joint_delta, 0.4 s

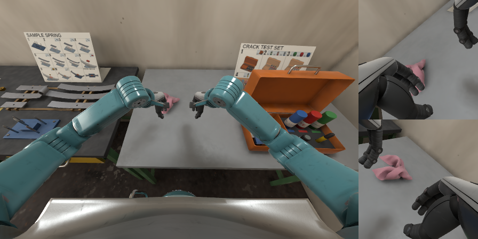R joints 45 24 -47 117 27 -95 54, 468 -74 978, -7 14 -99, 99 10 -5, 30, tips 15 24 124, 21 69 126, 4 69 125. L joints 50 28 -53 117 31 -91 59, 468 76 977, -7 -14 -99, -99 11 5, 30, tips 15 -24 125, 21 -69 125, 4 -69 125. Torso joints 352. Base. Head 0 54. Camera 126 2 1398, 58 0 -81, 0 -100 0

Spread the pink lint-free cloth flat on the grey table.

R498503502502501501500501t500500500i500500500m500500500 L501497498500498498501500t500500500i500500500m500500500 B514586500
